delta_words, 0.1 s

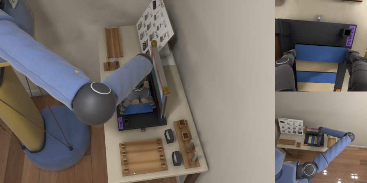R 2 1155 724, -1 100 -1, -99 -1 -15, 152, tips 0 -91 177, 15 87 178, -15 86 178. Base. Camera 2066, 0 81 58, 100 0 0

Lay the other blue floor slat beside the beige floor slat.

R down 3 away 1 tipaway 0 close 13t500524506i500482504m500478505 B500500500
